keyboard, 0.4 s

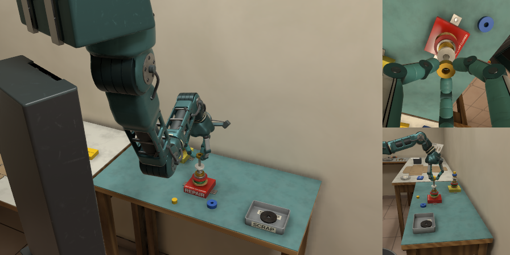R 16 795 1192, -1 100 0, -51 0 -86, 22, tips 0 -20 152, 17 10 152, -17 10 152. Base. Camera 949, -1 50 87, 100 2 0

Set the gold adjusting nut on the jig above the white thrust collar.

> f20 w1 x15
